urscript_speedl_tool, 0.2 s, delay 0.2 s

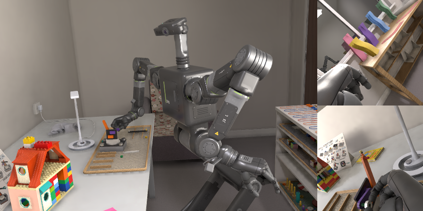R -282 579 1782, -3 39 -92, -100 -3 2, 4, tips 18 33 107, 18 59 108, 7 45 63, -10 43 56, -22 42 51. L 305 526 884, 44 89 -9, -76 42 49, 35, tips 15 -12 124, 15 -81 125, 7 -44 74, -10 -41 66, -22 -39 60. Base. Camera 696, -2 24 97, 100 7 0

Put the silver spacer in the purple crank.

speedl(in_tool([0.007, 0.001, 0.013, 0.00, 0.00, 0.00]), a=5) # right
rq_move(255) # right
set_thumb([0.000, 0.000, 0.000]) # right
set_index([0.000, 0.000, 0.000]) # right
set_middle([0.000, 0.000, 0.000]) # right
set_ring([0.000, 0.000, 0.000]) # right
set_little([0.000, 0.000, 0.000]) # right
speedl(in_tool([0.000, 0.000, 0.000, 0.00, 0.00, 0.00]), a=5) # left
rq_move(161) # left
set_thumb([0.000, 0.000, 0.000]) # left
set_index([0.000, 0.000, 0.000]) # left
set_middle([0.000, 0.000, 0.000]) # left
set_ring([0.000, 0.000, 0.000]) # left
set_little([0.000, 0.000, 0.000]) # left
set_base([0.000, 0.000, 0.00])
